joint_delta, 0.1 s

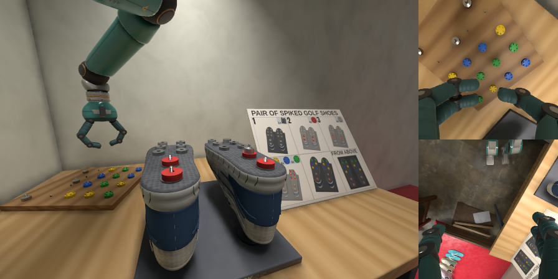R joints 106 60 -48 105 110 -114 -14, 412 -151 347, 0 0 -100, 1 100 0, 126, tips 0 -75 146, 12 74 147, -12 74 147. L joints 122 49 119 98 69 66 -111, 240 642 139, -1 -1 -100, 100 2 -1, 24, tips 0 21 129, 12 -20 131, -12 -20 131. Torso joints 455. Base. Head 46 11. Camera 171 67 255, 68 70 -19, 72 -70 0

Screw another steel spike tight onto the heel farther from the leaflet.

R500499500500500499500500 L425583544399514496536501t500500500i500500500m500500500
